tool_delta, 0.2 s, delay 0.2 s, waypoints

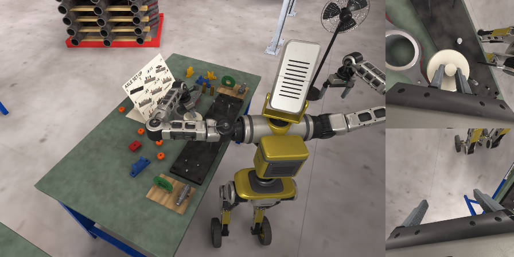R 726 775 942, 0 100 0, -100 0 -5, 110. L 8 935 971, 35 94 4, 39 -10 -92, 27. Base. Camera 1933, 0 74 68, 100 -1 0

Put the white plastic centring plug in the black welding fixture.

R500500500 L577532544490515541490 B500500500
